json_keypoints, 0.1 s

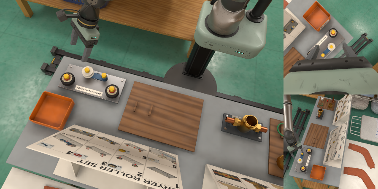R 478 -514 187, 35 -28 -89, -63 -77 0, 80. Camera 887 -168 843, -42 -10 -90, -30 95 3
{"arm": {"points": [436.5, -479.5, 294.7, 509.5, -475.1, 187.3, 446.4, -552.1, 187.4]}}

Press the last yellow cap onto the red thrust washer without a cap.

{"arm": {"points": [433.8, -476.5, 294.1, 506.3, -471.8, 186.4, 443.1, -548.7, 186.5]}}
